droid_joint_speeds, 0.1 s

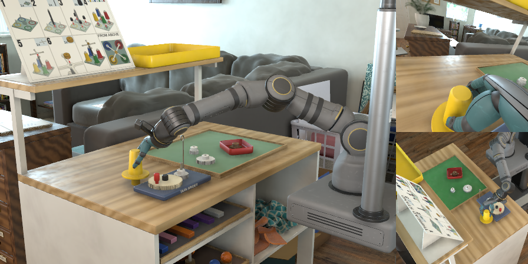R joints -29 59 47 59 90 -71 -40, 539 426 68, 39 40 -83, 72 -70 0, 31, tips 13 18 104, 18 61 105, 3 62 105. Torso joints 409. Camera -534 1330 533, 65 -71 -26, -74 -67 -1

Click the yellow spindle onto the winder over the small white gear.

[0.00, -0.10, 0.07, -0.10, 0.12, -0.13, -0.23, 0.79, 0.000, 0.000, 0.000, 0.000, 0.000, 0.000, 0.000, 0.000, 0.000, 0.000]
